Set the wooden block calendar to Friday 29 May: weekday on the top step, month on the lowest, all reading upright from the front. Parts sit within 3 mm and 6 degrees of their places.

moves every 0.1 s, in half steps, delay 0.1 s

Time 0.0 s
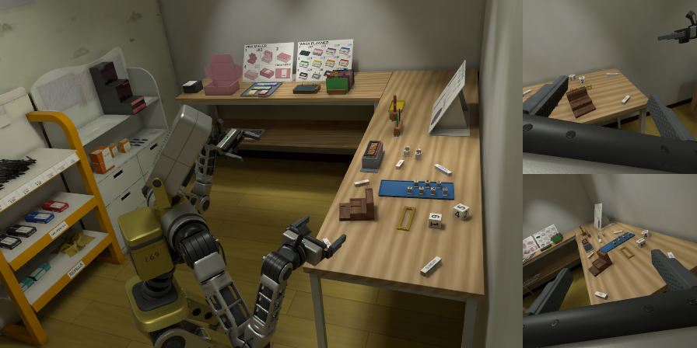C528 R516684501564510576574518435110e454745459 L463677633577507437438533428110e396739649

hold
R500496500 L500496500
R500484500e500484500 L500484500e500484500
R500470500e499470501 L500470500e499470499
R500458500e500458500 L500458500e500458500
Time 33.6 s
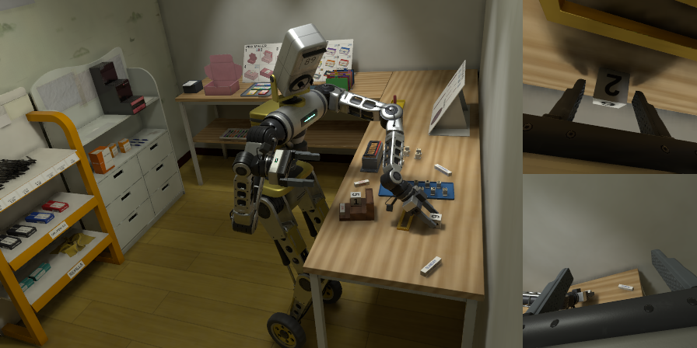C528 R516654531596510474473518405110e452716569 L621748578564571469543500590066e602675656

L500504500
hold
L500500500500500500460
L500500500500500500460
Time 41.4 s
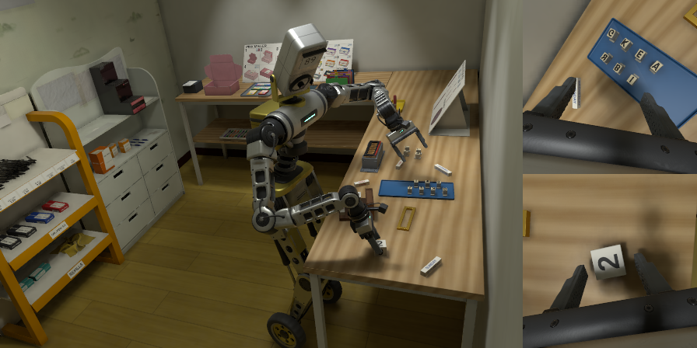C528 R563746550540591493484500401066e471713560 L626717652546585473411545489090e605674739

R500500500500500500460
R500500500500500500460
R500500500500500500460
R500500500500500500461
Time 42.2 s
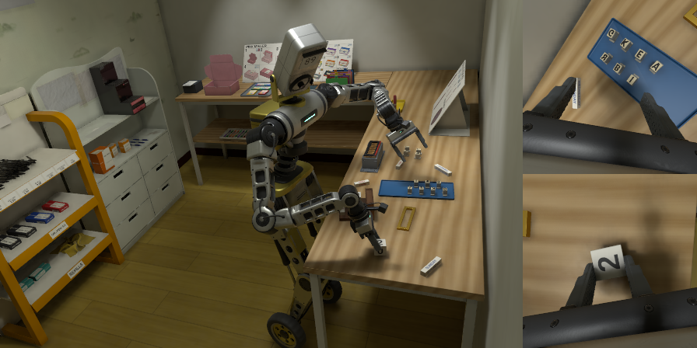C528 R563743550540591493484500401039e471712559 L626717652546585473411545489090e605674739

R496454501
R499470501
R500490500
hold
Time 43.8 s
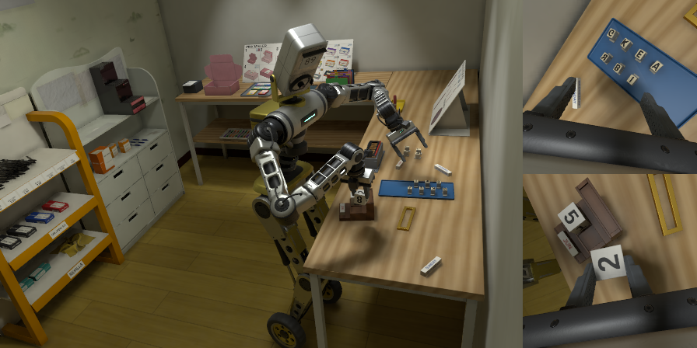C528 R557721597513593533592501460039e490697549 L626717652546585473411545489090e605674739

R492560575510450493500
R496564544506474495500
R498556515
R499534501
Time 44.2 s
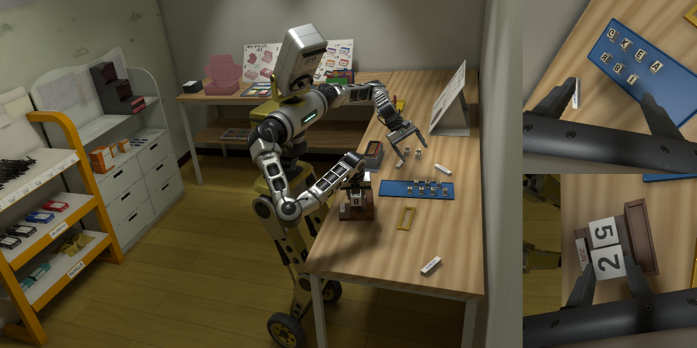C528 R556733607507591540599500483039e490703553 L626717652546585473411545489090e605674739

hold
hold
hold
R501502499
R501506499
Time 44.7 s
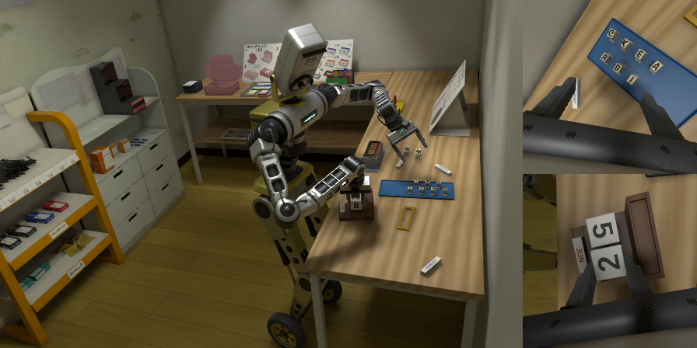C528 R556735607507591540599500483039e490704553 L626717652546585473411545489090e605674739

R500508500
R500506500
R500506500
R500508500
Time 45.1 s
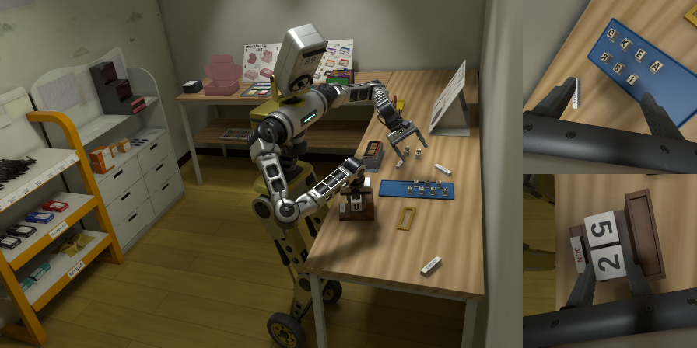C528 R556737607507591540599500483039e489704554 L626717652546585473411545489090e605674739

R500508500
hold
R499502499
hold
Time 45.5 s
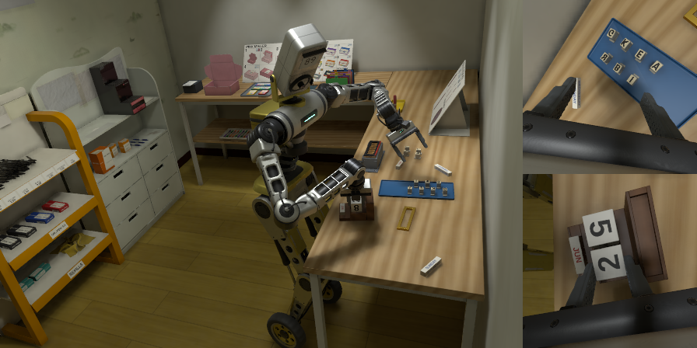C528 R556738607507591540599500483039e489704554 L626717652546585473411545489090e605674739

hold
hold
R500502500500500500510
R500502500500500500504
hold
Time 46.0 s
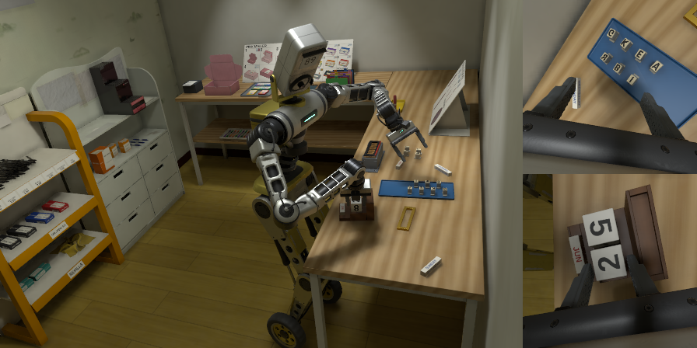C528 R555738607507591540598500483043e489704554 L626717652546585473411545489090e605674739

hold
R500490497
R500476494
R499458487
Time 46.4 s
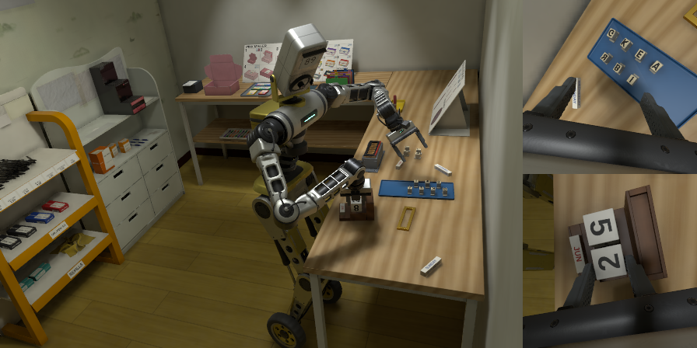C528 R555736606507591540599500483043e489704554 L626717652546585473411545489090e605674739

R498444483500502500500
R509444465498512504500
R528456435492530510500
R541470414488550514540
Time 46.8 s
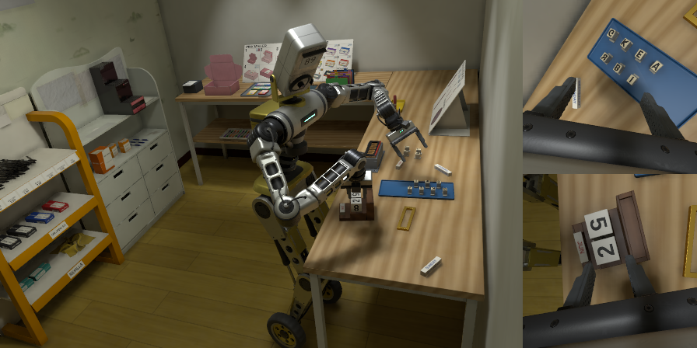C528 R558724598509593537596502472043e491698550 L625717652546585473411545489090e605674739

R546484410485568516540
R547494412482580516540
R549498413484586512527
R547502412485586508500e520494504
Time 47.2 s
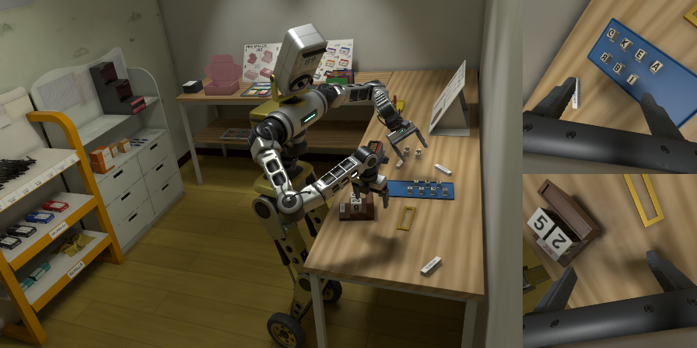C528 R568722578514597519565506424110e495693548 L626717652546585473411545489090e605674739

R547504412486586505500
R546506413487588501500
R546508413488588495500
R547512415488586489500
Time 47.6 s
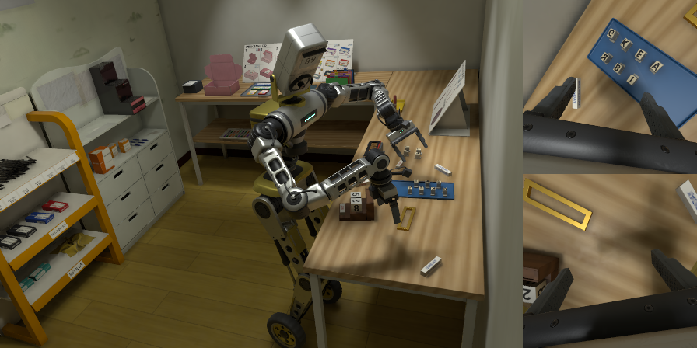C528 R578723559519598499504498400110e500692549 L626717652546585473411545489090e605674739

R547516415488586487500
R547518415490584482500
R547520412490584477500
R547522412493574477500
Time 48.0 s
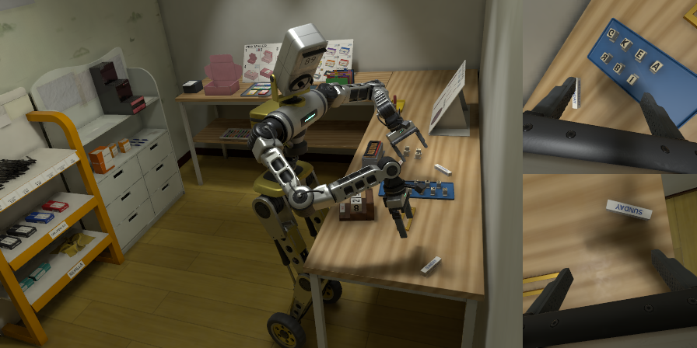C528 R588727540524595478443495418110e505692552 L626717652546585473411545489090e605674739

R547524415495554480500
R540528431495532486500
R525540459496514493500
R512536481
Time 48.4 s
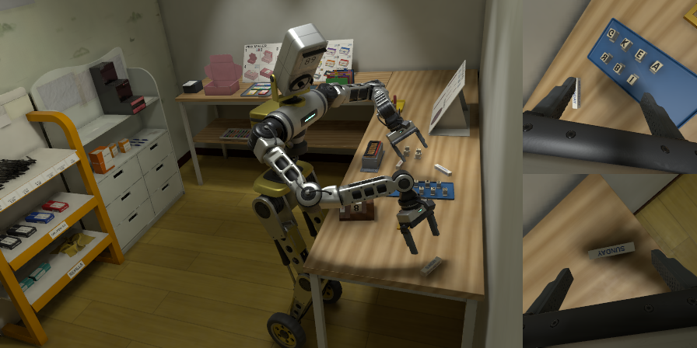C528 R596733526525592469422500438110e511692555 L626717652546585473411545489090e605674739

R505520493499500499500
hold
hold
hold
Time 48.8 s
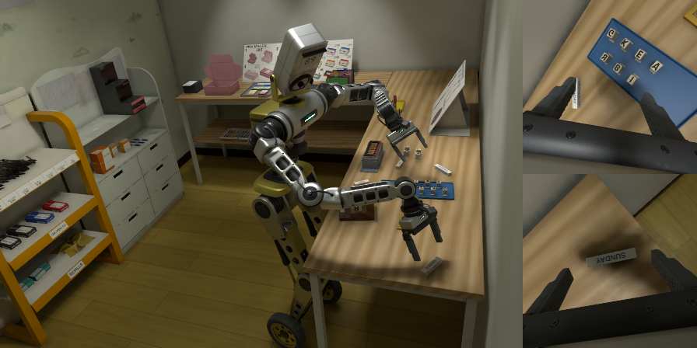C528 R596736525526591468422500438110e512692555 L626717652546585473411545489090e605674739

R504524496
R507546493
R507552493
R509546495
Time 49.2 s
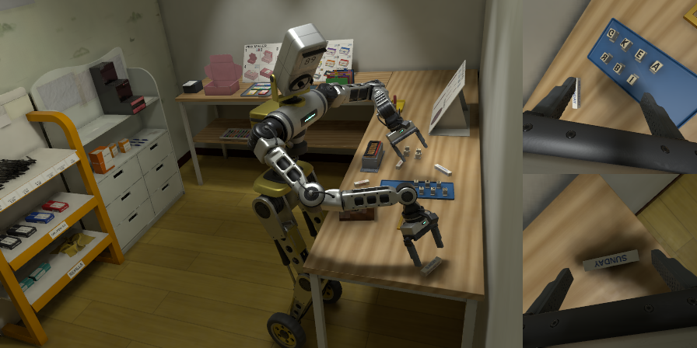C528 R598744524526591468422500438110e513694557 L626717652546585473411545489090e605674739

R506536495
R504526496
R502518496
R503516497
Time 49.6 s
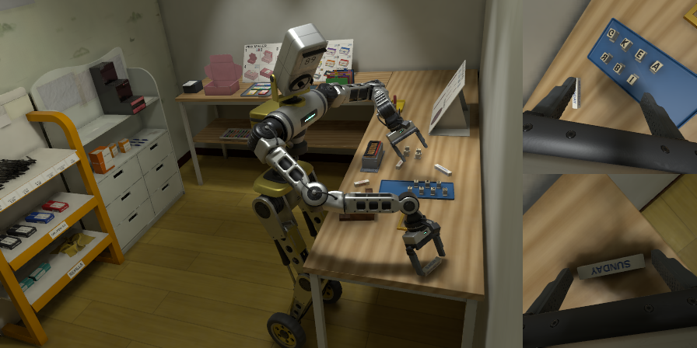C528 R599750523526591468422500438110e515695560 L626717652546585473411545489090e605674739

R501510499
hold
hold
R500500500500500500460
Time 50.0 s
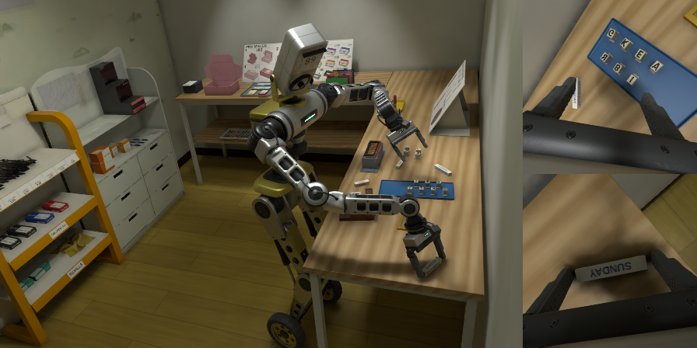C528 R599751522526591468422500438110e516695560 L626717652546585473411545489090e605674739

R500500500500500500460
R500500500500500500460
R500500500500500500490
R500496500500500500490
R499484501500500500490
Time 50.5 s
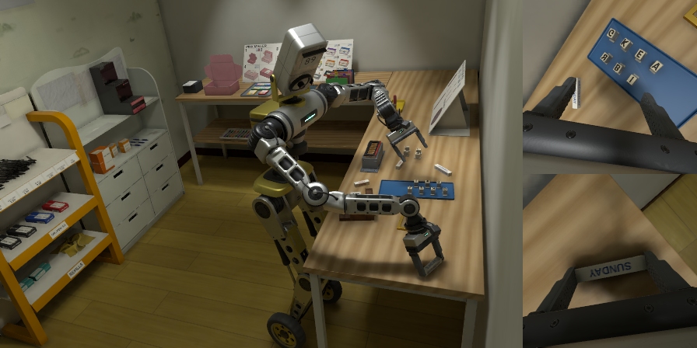C528 R599751522526591468422500438091e516695560 L626717652546585473411545489090e605674739

R499470501
R497458503
R497454503e496494493
R499470501
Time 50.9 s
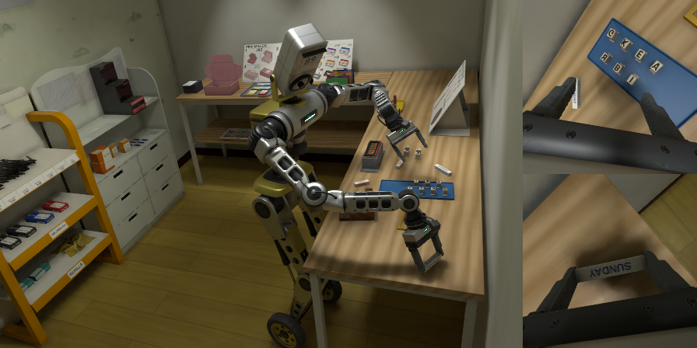C528 R598744523526591468422500438091e514694558 L626717652546585473411545489090e605674739

hold
hold
hold
R482494522501488504500
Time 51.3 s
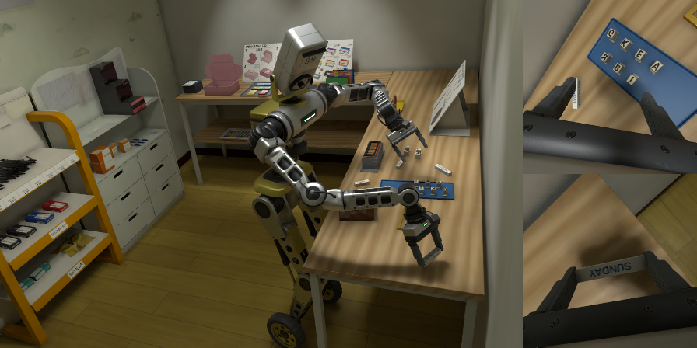C528 R598742523526591468422500438091e514694558 L626717652546585473411545489090e605674739

R462490545504474507500
R452490551505456512500
R453492553505438514500
R455496554508426515500
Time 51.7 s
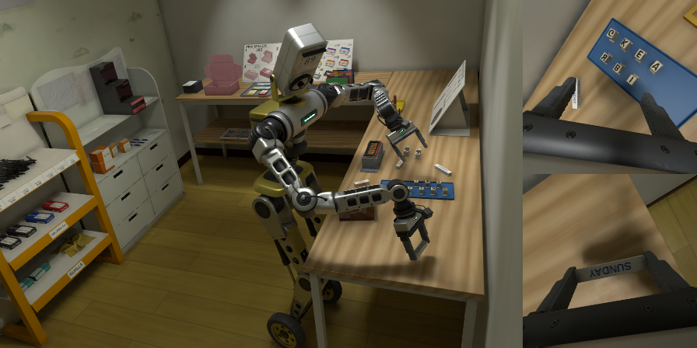C528 R590739533527594479445497416091e503696553 L625717652546585473411545489090e605674739

R454496557508420512500
R452498557508418509500
R450500558508418503500
R453502558509418498500
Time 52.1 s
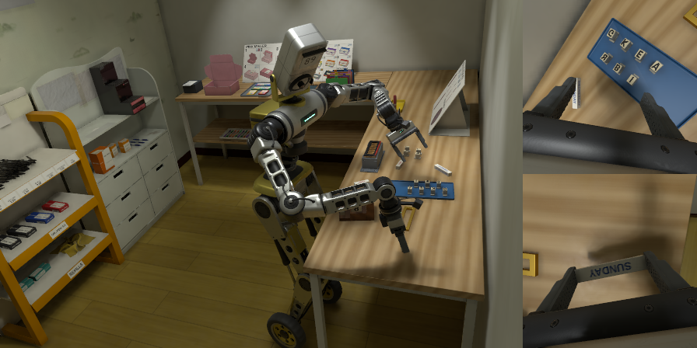C528 R580739546528596500502500400091e493695549 L626717652546585473411545489090e605674739

R453504558509418495500
R453508556508418490500
R453514556508422488500
R455518554506436486500
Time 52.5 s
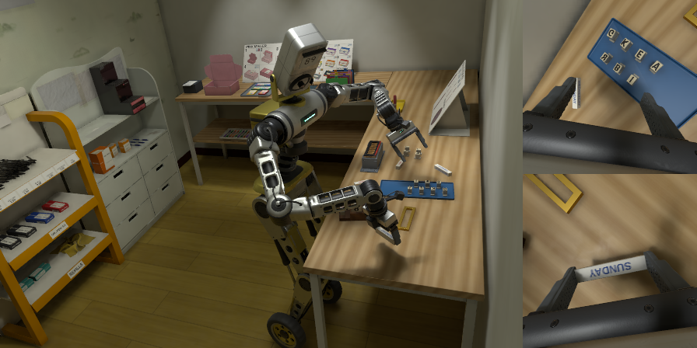C528 R570741558527594522559502419091e483695547 L626717652546585473411545489090e605674739

R458524549505450488500
R473534533505470493500
R488542514
R497536503500498500500
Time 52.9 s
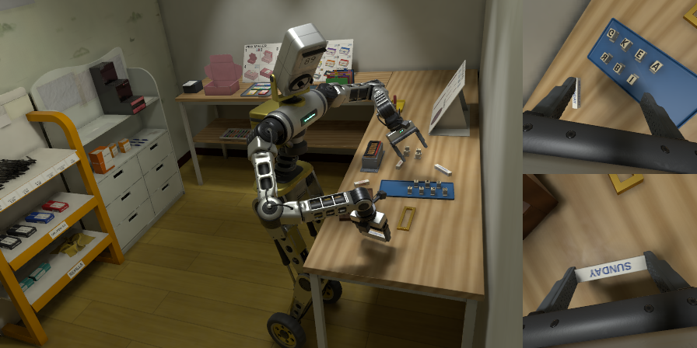C528 R563746565526591531577500436091e477697548 L625717652546585473411545489090e605674739

R500526500
R500514500
hold
hold
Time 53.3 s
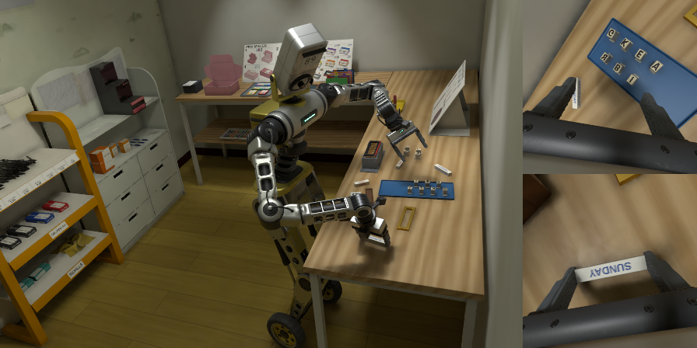C528 R563751565526591531577500436091e477699549 L626717652546585473411545489090e605674739

R500500500500500500517 L484502474501502501520
R499498499 L465502446498504504500
R499486496e497502500 L449504422498512510500
R496470493 L440506412496522517500e525528421
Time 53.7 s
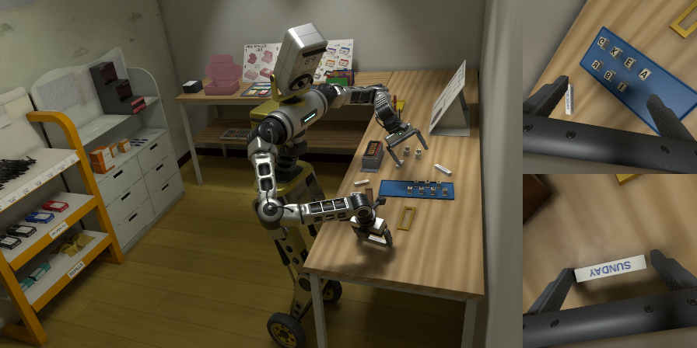C528 R563750565526591531577500436108e477699549 L619717642541586470409541493110e609680729

R492454491499500501500 L433506402494530524500
R487440485494502500500 L428506396493536528500
R479434473479508495500 L425510395490540528500
R469430463461514492500 L426512397487540528500
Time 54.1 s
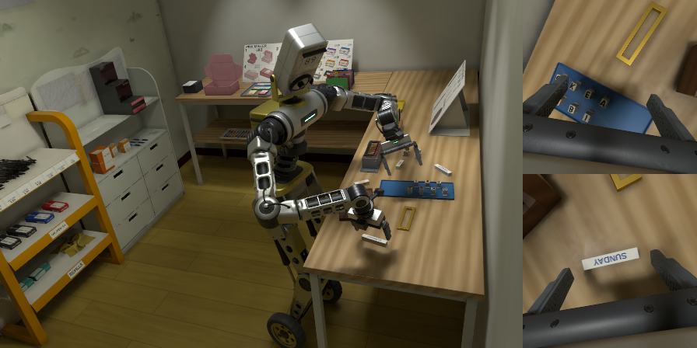C528 R560738561528593523575494434108e473694546 L604719620515590459404523516110e612685711

R460432455448518490500 L425516398487540528500
R453436451444520489500 L426520400484538527500
R450446451447518489500 L426524400483538526500
R453452454452516492500 L427526401480538526500
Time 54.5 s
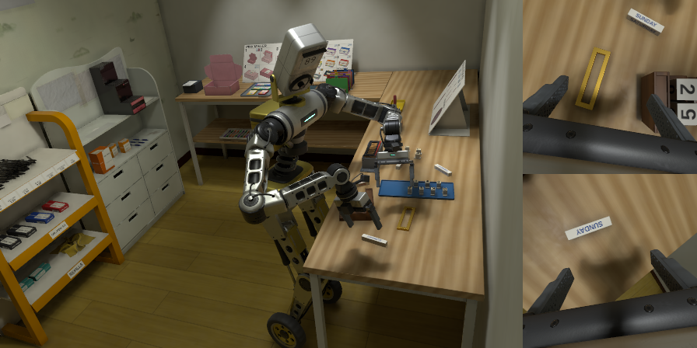C528 R550724551536591481564461434108e462685543 L587723598483585450409507542110e610692694

R457460461465512494500 L430528401479536524500
R462466470478508496500 L434528406480532523500
R478482482 L439528415485522516500
R493494493 L450530427490512509500
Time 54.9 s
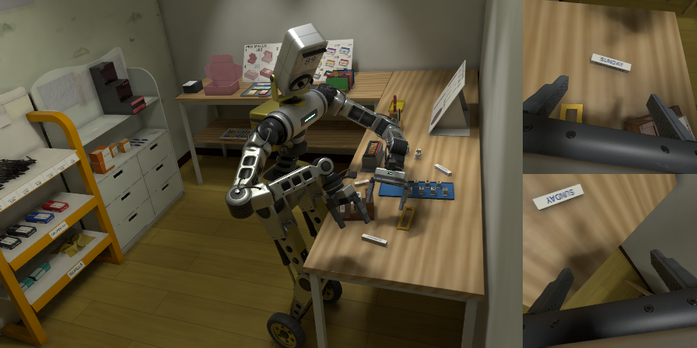C528 R543717544537585462558447438108e454679543 L572729577458573446421500562110e602699678

L465538449494506505500
L479542471
L492528488
hold
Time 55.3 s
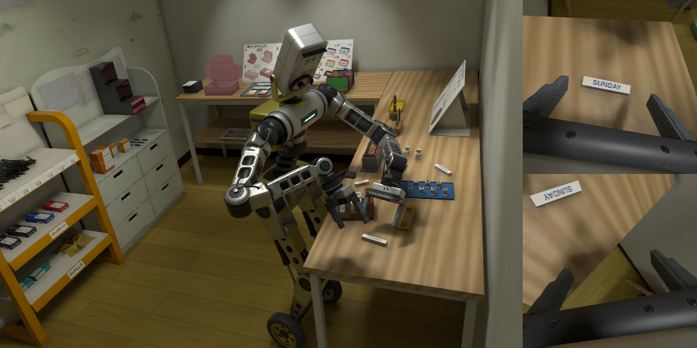C528 R543717544537585463558447438108e454679543 L567736569455571446423499564110e597702671

hold
hold
hold
L496522496
L491544490500498500500
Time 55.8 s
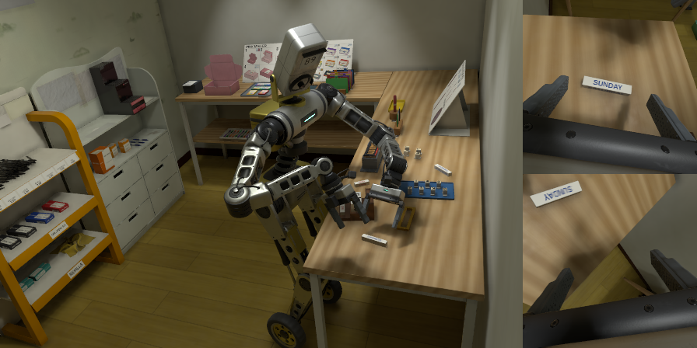C528 R543717544537585463558447438108e454679543 L567738569455571446423500564110e597703671

L487550485
L489544485
L492534488
L495524494
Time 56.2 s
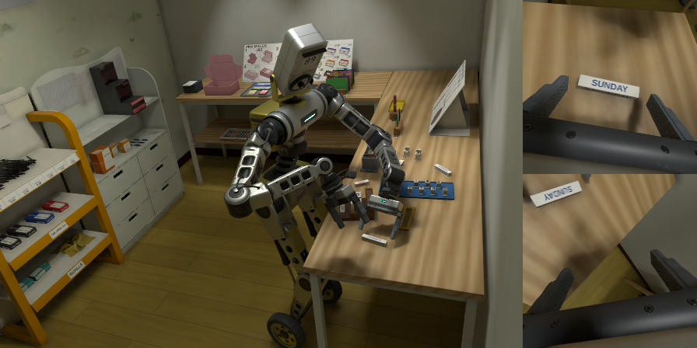C528 R543717544537585463558447438108e454679543 L564747566455571445422499563110e592706668

L496518496
L496516496
hold
hold
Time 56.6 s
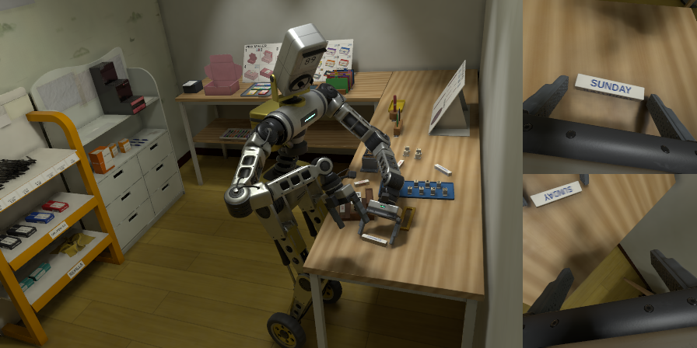C528 R543717544537585463558447438108e454679543 L563751565455571445422500563110e591707667

L501500499499500499460
L501500499499500499460
L500500500500500500460
L500500500500500500490
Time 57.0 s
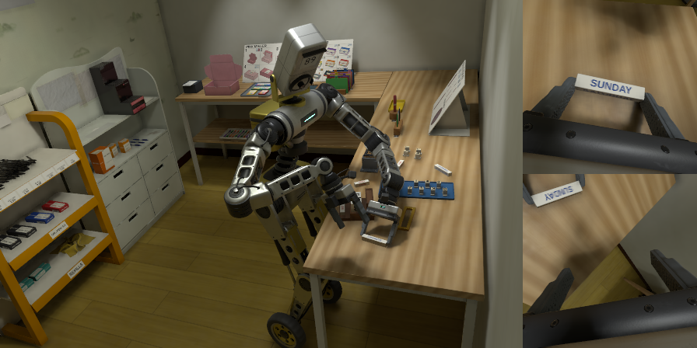C528 R543717544537585463558447438108e454679543 L563751565456571445422500563091e591707667

L501496501500500500490
L501484501500500500490
L503470503
L504460504
L505456506
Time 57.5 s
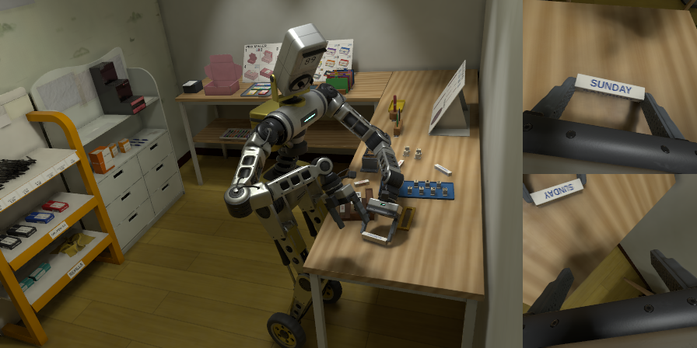C528 R543717544537585463558447438108e454679543 L564747566456571445422500563091e592706668

L503470503
L500490503
hold
hold
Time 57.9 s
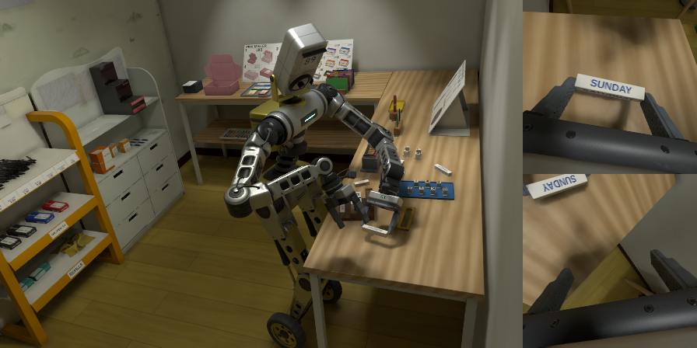C528 R543717544537585463558447438108e454679543 L564741567456571445422500563091e595704669

L501472510507494507500
L503446519518486517500
L503436524533476527500
L501440526546468536500
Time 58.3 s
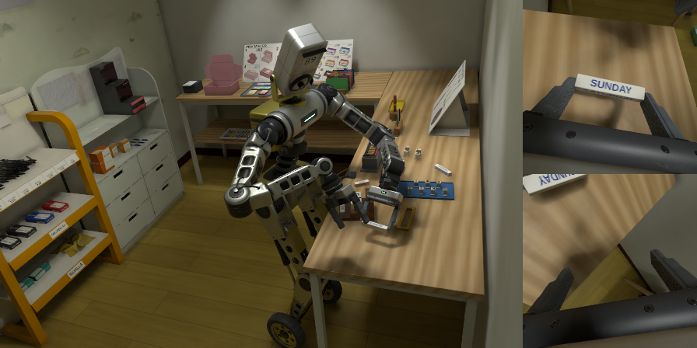C528 R543717544537585463558447438108e454679543 L565734569454572448418488556091e598700669

L500442527555462540500
L501444528557458540500
L503446533560456537500
L502448538563456535500
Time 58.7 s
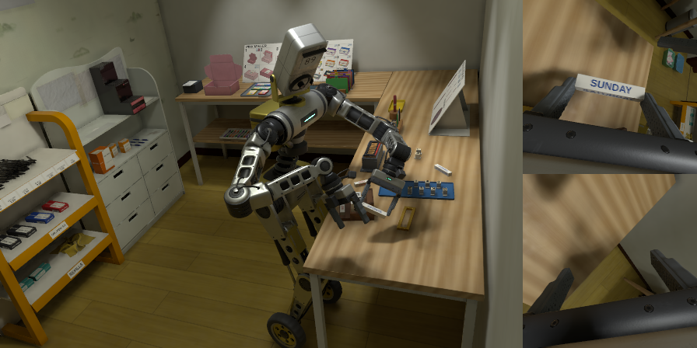C528 R543717544537585463558447438108e454679543 L565721576445575463417447517091e601693666

L502454544565454530500
L504462550567454526500
L508474557568456522500
L508488563570456521500
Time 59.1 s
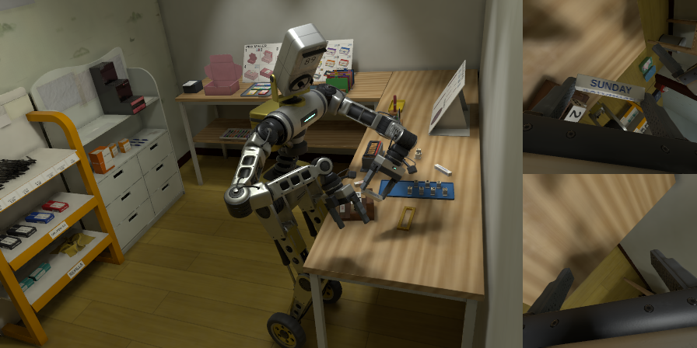C528 R543717544537585463558447438108e454679543 L566712584439576478431435468091e603689666

L508500566570456518500
L508508566571456514500e509504522
L509518564572458508500
L508528560569460505500
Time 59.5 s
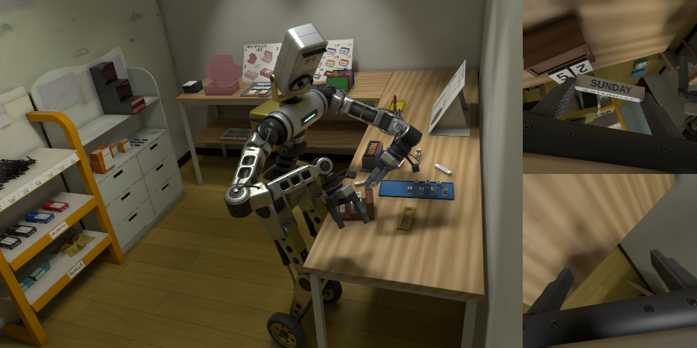C528 R543717544537585463558447438108e454679543 L568712600433574499462464415091e606688671

L508546554558468502500
L506560546541476501500
L504560529523488501500
L501552510507496499500
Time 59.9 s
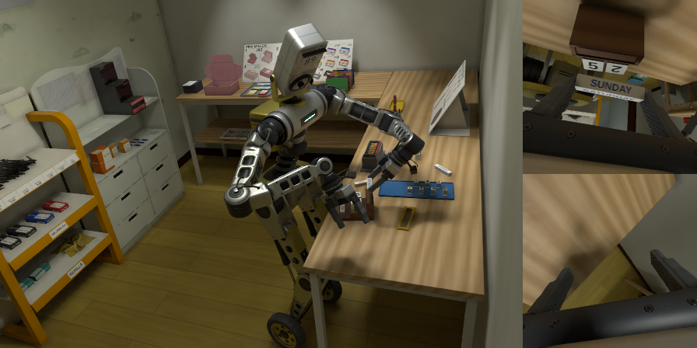C528 R543717544537585463558447438108e454679543 L569723611430571512482499402091e606692676

L500532500501500499500
hold
hold
hold
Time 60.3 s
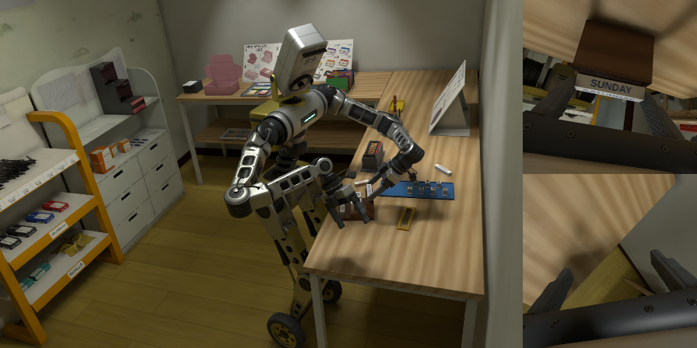C528 R543717544537585463558447438108e454679543 L569728611430571513483500402091e606693676

L500502500
L500506500499498499500
hold
L499504501
L500506500
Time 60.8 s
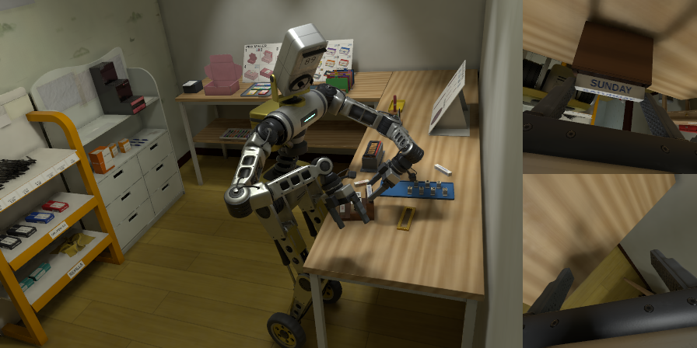C528 R543717544537585463558447438108e454679543 L569729611431571512483500401091e606693677

L500508500
L500508500
L500506500
hold
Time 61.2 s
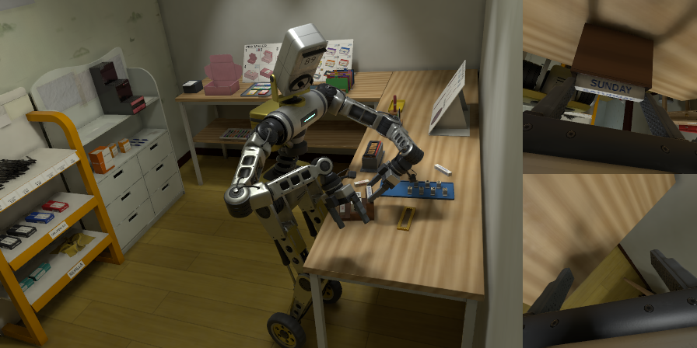C528 R543717544537585463558447438108e454679543 L569730611431571512483500401091e605694677

hold
L500500500500500500517
hold
hold
